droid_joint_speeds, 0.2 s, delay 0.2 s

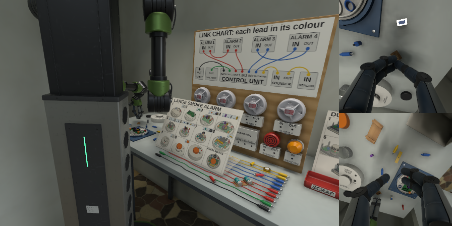R joints -8 -10 122 -12 -73 -162, 453 -190 172, 0 0 -100, -98 17 0, 24, tips 0 -21 146, 12 20 147, -12 20 147. L joints -29 31 50 -37 -78 -86, 608 -9 60, 1 -7 -100, 55 84 -6, 0, tips 0 6 145, 12 -5 146, -12 -7 147. Torso joints 738. Base. Camera -735 -308 474, 96 4 -27, 5 -100 1

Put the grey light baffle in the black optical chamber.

[0.00, -0.01, 0.01, 0.00, 0.00, 0.00, 0.81, 0.000, 0.000, 0.000, 0.000, 0.000, 0.000, 0.000, 0.000, 0.000, -0.11, -0.43, 0.94, 0.05, -0.28, -0.50, 1.00, 0.000, 0.000, 0.000, 0.000, 0.000, 0.000, 0.000, 0.000, 0.000, 0.000, 0.000, 0.000, 0.00]
